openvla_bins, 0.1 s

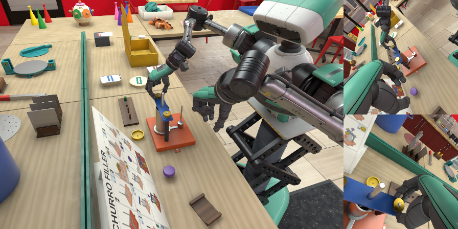R -57 -83 941, -3 78 62, -99 4 -11, 22, tips 5 27 123, 26 64 125, 5 65 125, -10 43 56, -22 42 51. L 107 19 586, -4 79 62, 33 59 -74, 30, tips 15 -24 125, 24 -69 125, 7 -69 125, -10 -40 66, -21 -39 60. Base. Camera 690, 4 -78 -62

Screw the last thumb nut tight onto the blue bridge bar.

128 128 128 129 103 108 78 132 125 129 127 129 128 129 131 128 128 127 131 128 127 129 128 128 128 128 128 128 80 128 128 128 128 128 128 128 128 128 128 128 128 128 128 128 128 128 128
